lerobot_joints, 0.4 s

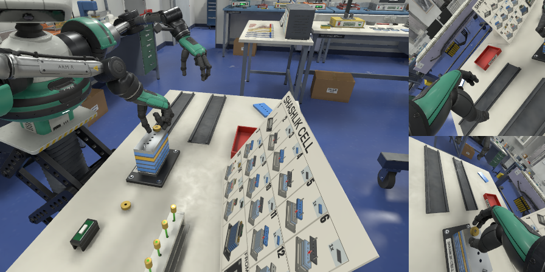R joints 129 37 -115 122 88 -40 33, 415 21 121, 0 0 -100, 56 83 0, 30, tips 15 24 125, 24 69 125, 6 69 126, -10 40 65, -22 39 60. L joints 70 102 -46 131 91 -63 23, 413 322 184, 1 -1 -100, -98 20 -1, 77, tips 15 -1 124, 24 -93 126, 6 -93 125, -10 -40 66, -21 -39 60. Torso joints 229. Base. Camera 777 -516 496, -30 78 -54, 93 36 0
{"right_j1.pos": 129.0, "right_j2.pos": 36.9, "right_j3.pos": -115.1, "right_j4.pos": 122.3, "right_j5.pos": 88.4, "right_j6.pos": -40.0, "right_j7.pos": 32.9, "right_grip.pos": 31, "right_thumb_x.pos": 14.6, "right_thumb_y.pos": 24.1, "right_thumb_z.pos": 124.7, "right_index_x.pos": 23.9, "right_index_y.pos": 69.1, "right_index_z.pos": 125.2, "right_middle_x.pos": 6.5, "right_middle_y.pos": 69.3, "right_middle_z.pos": 125.9, "right_ring_x.pos": -9.8, "right_ring_y.pos": 40.4, "right_ring_z.pos": 65.3, "right_little_x.pos": -21.6, "right_little_y.pos": 38.8, "right_little_z.pos": 59.5, "left_j1.pos": 70.0, "left_j2.pos": 102.0, "left_j3.pos": -46.1, "left_j4.pos": 131.5, "left_j5.pos": 91.4, "left_j6.pos": -63.2, "left_j7.pos": 23.5, "left_grip.pos": 80, "left_thumb_x.pos": 15.2, "left_thumb_y.pos": -1.0, "left_thumb_z.pos": 124.2, "left_index_x.pos": 23.8, "left_index_y.pos": -93.0, "left_index_z.pos": 125.6, "left_middle_x.pos": 5.8, "left_middle_y.pos": -92.6, "left_middle_z.pos": 125.3, "left_ring_x.pos": -9.8, "left_ring_y.pos": -39.8, "left_ring_z.pos": 66.3, "left_little_x.pos": -21.5, "left_little_y.pos": -39.3, "left_little_z.pos": 59.9, "t1.pos": 228.8, "forward.pos": 0.0, "left.pos": 0.0, "turn_left.pos": 0.0}

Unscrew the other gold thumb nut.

{"right_j1.pos": 129.3, "right_j2.pos": 25.0, "right_j3.pos": -110.8, "right_j4.pos": 125.0, "right_j5.pos": 70.9, "right_j6.pos": -68.2, "right_j7.pos": 94.8, "right_grip.pos": 32, "right_thumb_x.pos": 14.8, "right_thumb_y.pos": 23.8, "right_thumb_z.pos": 124.7, "right_index_x.pos": 23.9, "right_index_y.pos": 69.8, "right_index_z.pos": 125.2, "right_middle_x.pos": 6.5, "right_middle_y.pos": 69.4, "right_middle_z.pos": 125.8, "right_ring_x.pos": -9.9, "right_ring_y.pos": 40.1, "right_ring_z.pos": 65.2, "right_little_x.pos": -21.5, "right_little_y.pos": 38.6, "right_little_z.pos": 59.8, "left_j1.pos": 69.9, "left_j2.pos": 102.2, "left_j3.pos": -46.3, "left_j4.pos": 131.4, "left_j5.pos": 91.3, "left_j6.pos": -62.9, "left_j7.pos": 23.3, "left_grip.pos": 80, "left_thumb_x.pos": 15.3, "left_thumb_y.pos": -0.9, "left_thumb_z.pos": 124.2, "left_index_x.pos": 23.8, "left_index_y.pos": -93.0, "left_index_z.pos": 125.6, "left_middle_x.pos": 5.8, "left_middle_y.pos": -92.4, "left_middle_z.pos": 125.3, "left_ring_x.pos": -9.8, "left_ring_y.pos": -39.7, "left_ring_z.pos": 66.3, "left_little_x.pos": -21.3, "left_little_y.pos": -39.3, "left_little_z.pos": 59.9, "t1.pos": 229.7, "forward.pos": -0.1, "left.pos": 0.0, "turn_left.pos": 0.0}
